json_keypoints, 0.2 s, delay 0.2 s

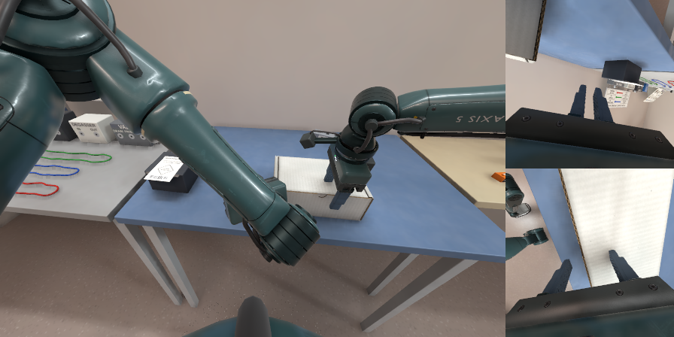R 435 -191 942, 17 -2 -98, 98 -10 17, 70. L 433 32 968, 86 38 -35, -40 92 0, 15. Base. Head 0 37. Camera 116 0 1250, 80 0 -60, 0 -100 0
{"right": {"points": [413.9, -189.0, 1059.8, 390.7, -186.2, 933.9, 478.5, -195.6, 949.4]}, "left": {"points": [330.2, -13.0, 1009.5, 426.2, 48.2, 967.7, 440.3, 16.2, 967.9]}, "base": [0.0, 0.0, 0.000], "head": [0.001, 0.649]}

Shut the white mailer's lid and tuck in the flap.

{"right": {"points": [414.6, -188.8, 1055.5, 390.6, -186.3, 929.8, 478.4, -195.5, 944.6]}, "left": {"points": [330.3, -13.0, 1009.5, 426.3, 48.3, 967.7, 440.4, 16.3, 967.8]}, "base": [0.1, 0.0, 0.000]}
